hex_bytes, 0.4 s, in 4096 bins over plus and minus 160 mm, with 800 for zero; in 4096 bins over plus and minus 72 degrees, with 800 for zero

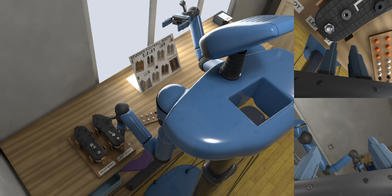R 172 943 1241, -64 -13 -76, -76 24 60, 94. L -89 1420 855, 0 100 0, 9 0 100, 25. Base. Camera 2388, 3 79 61, 100 -4 0

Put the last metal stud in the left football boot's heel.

80080080080080080000053FB658B68067FD741BBE800800800
